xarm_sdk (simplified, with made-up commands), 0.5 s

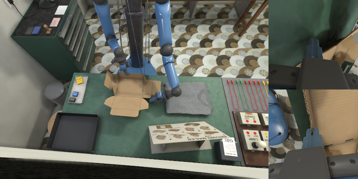R 419 -34 63, 22 20 -95, 98 -2 22, 3. L 645 185 26, 9 -77 -64, -1 -64 77, 0. Base. Camera 1070 141 1088, -44 -9 -90, -8 100 -6
right.set_servo_cartesian([419.0, -33.6, 63.5, 167.0, -11.7, 91.4])
right.set_gripper_position(24)
left.set_servo_cartesian([644.7, 184.8, 25.8, 129.6, -3.6, 3.8])
left.set_gripper_position(0)
base.move(0.0, 0.0, 0.0)

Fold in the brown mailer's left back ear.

right.set_servo_cartesian([419.2, -33.9, 56.4, 167.8, -11.8, 91.5])
right.set_gripper_position(0)
left.set_servo_cartesian([591.3, 164.0, 53.5, 130.5, -6.7, 7.0])
base.move(0.0, 0.1, 0.0)
